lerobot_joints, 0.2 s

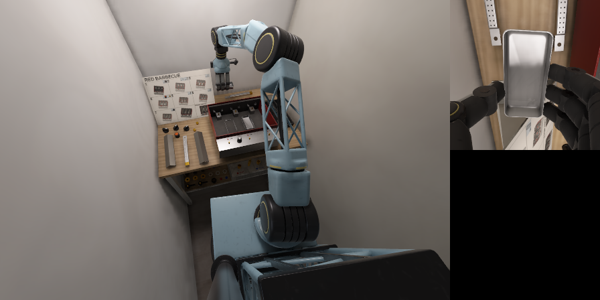R joints 7 54 28 60 -24 71 -163, 918 102 180, 1 0 -100, -100 -3 -1, 50, tips 0 -37 175, 30 36 178, 0 36 178, -30 36 178. Torso joints 497. Base. Camera 10 195 795, 53 -7 -84, -13 -99 0
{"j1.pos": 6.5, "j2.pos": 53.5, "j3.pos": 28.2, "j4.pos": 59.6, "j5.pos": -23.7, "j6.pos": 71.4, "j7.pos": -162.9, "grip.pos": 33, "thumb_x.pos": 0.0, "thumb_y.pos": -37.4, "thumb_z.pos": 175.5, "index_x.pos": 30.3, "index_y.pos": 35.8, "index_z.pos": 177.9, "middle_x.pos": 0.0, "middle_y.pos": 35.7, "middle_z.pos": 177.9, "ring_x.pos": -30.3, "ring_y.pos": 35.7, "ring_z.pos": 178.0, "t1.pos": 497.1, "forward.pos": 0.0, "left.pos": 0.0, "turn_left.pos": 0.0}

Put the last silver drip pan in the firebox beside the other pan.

{"j1.pos": 7.7, "j2.pos": 46.5, "j3.pos": 25.7, "j4.pos": 70.9, "j5.pos": -20.0, "j6.pos": 66.9, "j7.pos": -146.9, "grip.pos": 23, "thumb_x.pos": 0.0, "thumb_y.pos": -10.9, "thumb_z.pos": 166.8, "index_x.pos": 30.3, "index_y.pos": 21.2, "index_z.pos": 174.2, "middle_x.pos": 0.0, "middle_y.pos": 21.1, "middle_z.pos": 174.2, "ring_x.pos": -30.3, "ring_y.pos": 21.0, "ring_z.pos": 174.1, "t1.pos": 497.1, "forward.pos": 0.1, "left.pos": 0.0, "turn_left.pos": 0.0}
